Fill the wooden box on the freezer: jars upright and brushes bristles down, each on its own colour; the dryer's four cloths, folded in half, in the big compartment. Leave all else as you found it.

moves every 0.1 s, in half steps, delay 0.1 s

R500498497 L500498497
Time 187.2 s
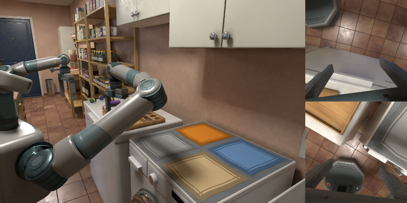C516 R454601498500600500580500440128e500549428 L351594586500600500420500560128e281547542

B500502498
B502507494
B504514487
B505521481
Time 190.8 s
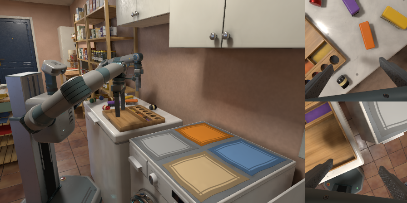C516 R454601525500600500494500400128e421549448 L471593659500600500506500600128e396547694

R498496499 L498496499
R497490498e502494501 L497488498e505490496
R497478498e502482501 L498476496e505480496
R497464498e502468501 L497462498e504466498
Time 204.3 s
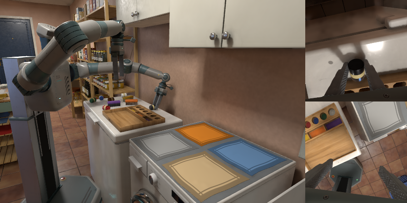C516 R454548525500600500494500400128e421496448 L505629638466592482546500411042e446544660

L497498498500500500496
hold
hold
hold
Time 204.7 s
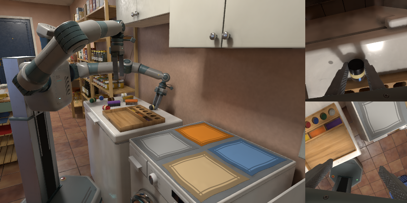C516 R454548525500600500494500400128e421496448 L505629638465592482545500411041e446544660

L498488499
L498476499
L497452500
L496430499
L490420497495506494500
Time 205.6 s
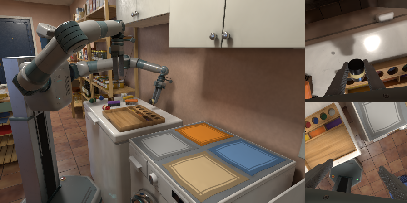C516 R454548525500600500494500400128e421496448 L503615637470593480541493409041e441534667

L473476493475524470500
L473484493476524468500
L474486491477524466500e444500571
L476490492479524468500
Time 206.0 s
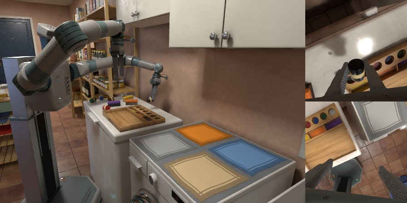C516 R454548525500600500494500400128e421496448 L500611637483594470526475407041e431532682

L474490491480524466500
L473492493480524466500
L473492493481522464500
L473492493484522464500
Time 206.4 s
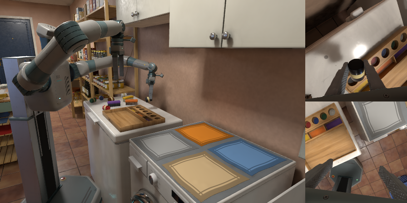C516 R454548525500600500494500400128e421496448 L496610636496592462508462408041e420532693

L473492493484522464500
L476492492485522462500
L475494494485522462500
L475492494487522461500
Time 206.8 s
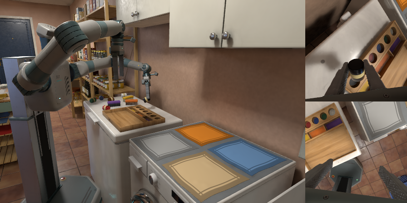C516 R454548525500600500494500400128e421496448 L492609635509588453488455412041e410536702

L473492493487522461500
L473492493489522460500
L473490493489520460500
L472492494490520459500
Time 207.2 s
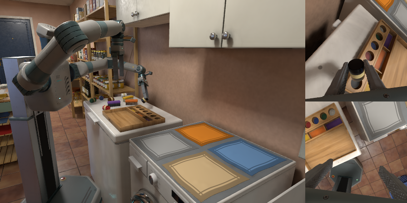C516 R454548525500600500494500400128e421497448 L489608634522581446467453418041e399541710

L474492496490518459500
L474492496493518458500
L474490496493516458500
L473490493494516456500
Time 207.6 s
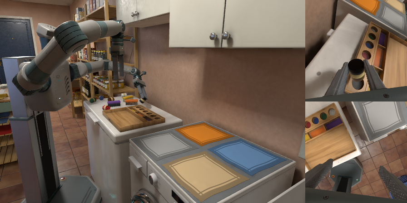C516 R454548525500600500494500400128e421497448 L485608633533572439449459424041e388546715

L472490494494516456500
L472490494494516456500
L472488494494514456500
L472490494497514456500
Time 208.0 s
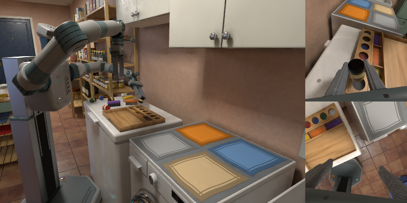C516 R454548525500600500494500400128e421497448 L481607633543561434434471431041e378550718

L472492494497512456500
L472498494497510456500
L474506496499510457500
L478524499500506466500
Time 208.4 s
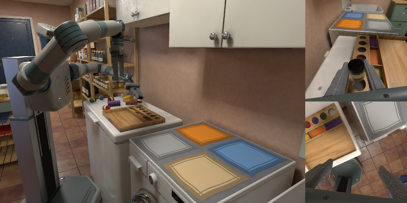C516 R454548525500600500494500400128e421497448 L477606632552548429424487436041e370552721

L486538499502504477500
L493538500
L496532499
hold
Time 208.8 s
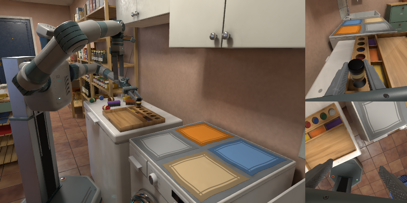C516 R454548525500600500494500400128e421497448 L474610632556540428421499438041e367554721

hold
hold
hold
hold
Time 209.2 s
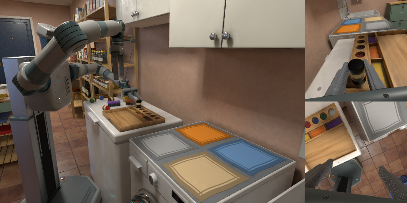C516 R454548525500600500494500400128e421497448 L474613632557540428421500438041e367555721

L500500497498500499500
L500504497
L498510496
L498516496
L498520496
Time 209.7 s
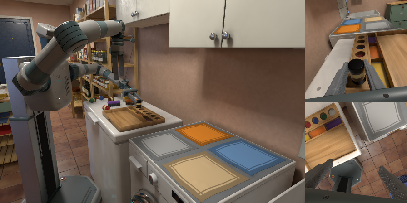C516 R454548525500600500494500400128e421497448 L474614632557539427421500438041e368555721

L498522496
L500524497
L498526499
L500520497
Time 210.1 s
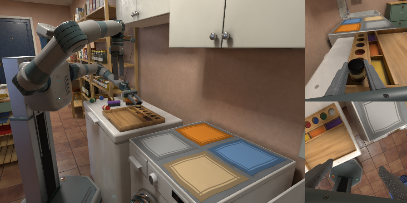C516 R454548525500600500494500400128e421497448 L474618632557539427421500438041e369556720

L500512497
hold
hold
hold
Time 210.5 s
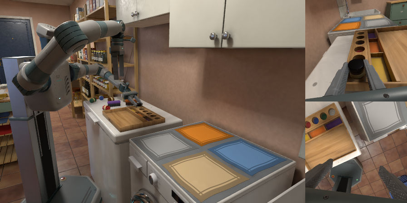C516 R454548525500600500494500400128e421497448 L474620632557539427421500438041e370557720

hold
L498500496500500500512
hold
hold
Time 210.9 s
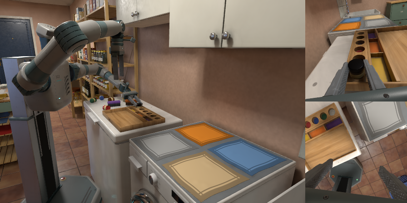C516 R454548525500600500494500400128e421497448 L474620632557539427421500438047e370557720

L498498499
hold
hold
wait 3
L496488502
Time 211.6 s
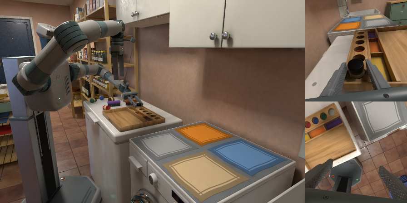C516 R454548525500600500494500400128e421497448 L474621632557539427421500438053e370557720

L492478504
L487458511
L483440517
L479428529499500504500
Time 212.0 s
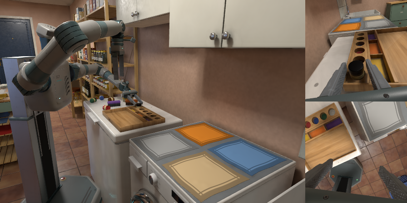C516 R454548525500600500494500400128e421497448 L473617633557539427421500438053e368556721

L473428540500500510500
L471446558501498523500
L468468571503494534503
L469484581504490542500
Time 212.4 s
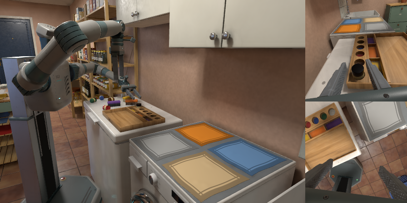C516 R454548525500600500494500400128e421497448 L469607640554543428422494438053e360553722

L467494583503490547500
L468496585503488547500
L466498584503488547500
L466498584504486545500
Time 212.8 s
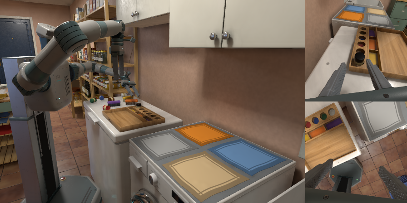C516 R454548525500600500494500400128e421497448 L465606653546556431429476434056e354550723

L466498584507486545503
L466498584507486545500
L466496584507486545500
L466496584508484543500
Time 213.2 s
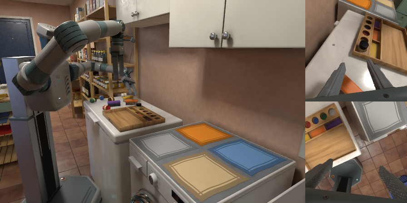C516 R454548525500600500494500400128e421497448 L459606667535568436442462428059e352549723

L466496584510484544500
L466496584511484543500
L467496583511482543503
L466496584511482543500
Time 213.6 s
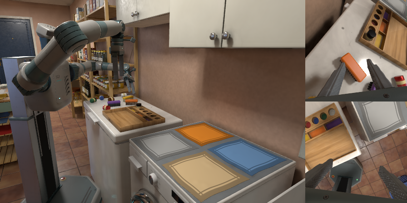C516 R454548525500600500494500400128e421497448 L454606681523578442459454421060e353549723

L466496584514480542500
L466494584514480542500
L466494584515480541500
L466494584516480539500
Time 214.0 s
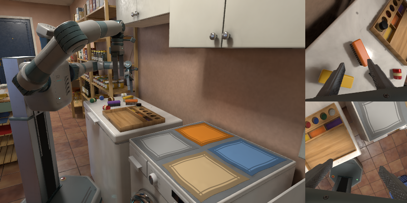C516 R454548525500600500494500400128e421497448 L449605695510586449479452415062e357549722

L463494585518480540503
L465492583519480538500
L466492584519480538500
L466492584520478537500
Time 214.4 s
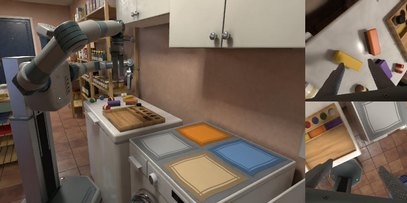C516 R454548525500600500494500400128e421497448 L444605709496590457499457410065e362550722

L466492584522478538500
Re502502501 L463492585523478536500e551498490
L466492581523480536503
L470490572521482530500
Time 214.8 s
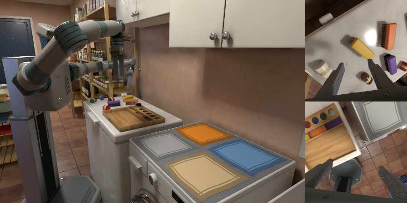C516 R454548525500600500494500400128e421497448 L439604722482592466518469407065e369550721

Re503502502 L475492558517486525500e539484491
L480494545516490519500e531478491
Re504500505 L482494542514492518500e529470491
L479494549516488519500e534466487
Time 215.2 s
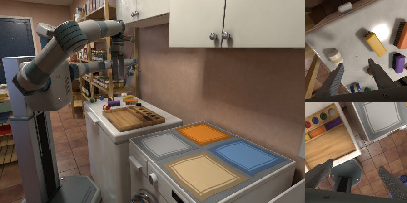C516 R454548525500600500494500400128e421497448 L435603732472592472529481406068e374549719

L474494563521484522500e542464486
L473510564522484524500e548470485
L475534556519488521500
L483548537512492514500
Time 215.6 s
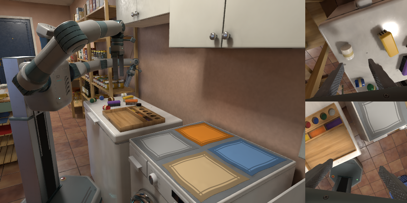C516 R454548525500600500494500400128e421497448 L432604741463590479538494408068e380543718

L490546520
L494532508
L497516500503500500500
L497506498
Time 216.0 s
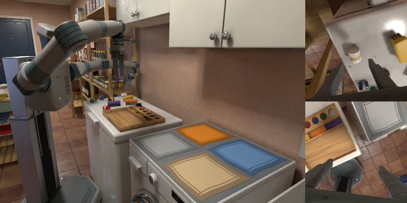C516 R454548525500600500494500400128e421496448 L431611745459589481541499409068e383544717

hold
hold
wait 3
L497502498
L497510498500498500500
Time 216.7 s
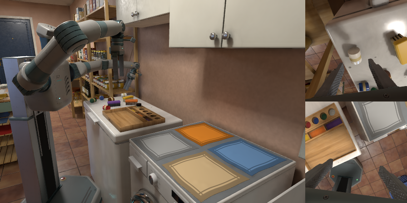C516 R454548525500600500494500400128e421496448 L430612745459589482540500409068e383544717

L494526498
L494538498500496500497
L494548498
L494552498500496500500
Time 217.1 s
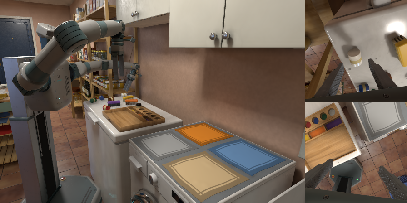C516 R454548525500600500494500400128e421496448 L430616745459589481541500409065e383545717

L494554498500496500497
L494552498
L494542498
L496530499500498500500
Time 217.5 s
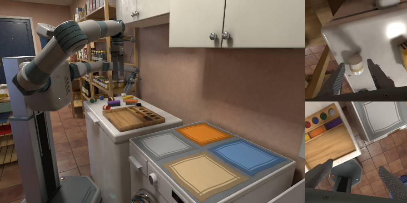C516 R454548525500600500494500400128e421496448 L429625745459589480543500410062e384548716

L497516498
hold
hold
hold
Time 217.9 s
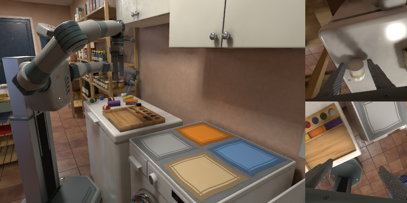C516 R454548525500600500494500400128e421496448 L429629745459589479544499410062e385549716

hold
L497496498503500500496
hold
L498496499500500500496
L498496499500500500496
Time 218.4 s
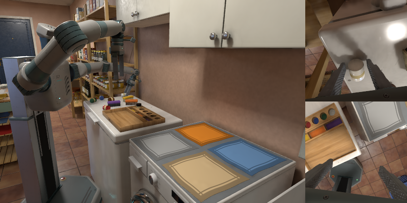C516 R454548525500600500494500400128e421496448 L429629745459589480544500410058e385549716

L498498499500500500496
L498498496500500500496
L497498498500500500496
L497496498500500500496
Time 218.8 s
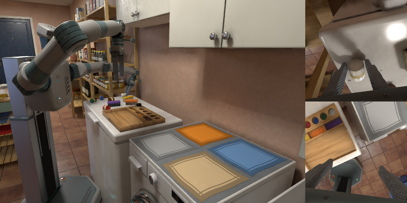C516 R454548525500600500494500400128e421496448 L429629745459589480544500410050e385549716

L497496498500500500496
L497496498500500500496
L498496496500500500496
L498496499500500500496
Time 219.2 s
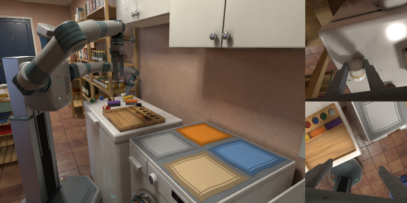C516 R454548525500600500494500400128e421496448 L429629745459589480544500410042e385549716

hold
L498496499501500498496
hold
hold
hold
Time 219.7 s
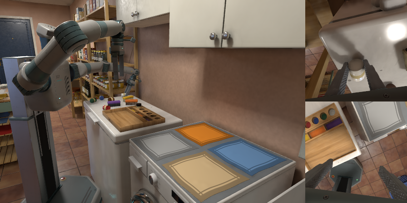C516 R454548525500600500494500400128e421496448 L429629745459589480544500410041e385549716

L498498496500500500505
hold
hold
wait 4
L500488497
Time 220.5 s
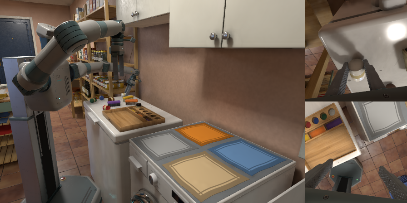C516 R454548525500600500494500400128e421496448 L429629745459589480544500410041e385549716

L500476497
L497452498
L498430496
L502416487497502498500
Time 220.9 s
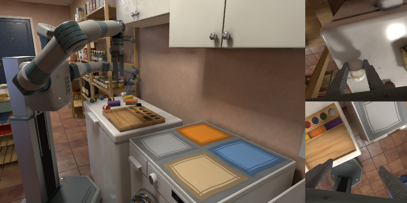C516 R454548525500600500494500400128e421496448 L430625745460589480544500410041e384548717

L508412471494504495500
L521428444490508490500
L534446419485512484500e480484503
L544468398481516479500
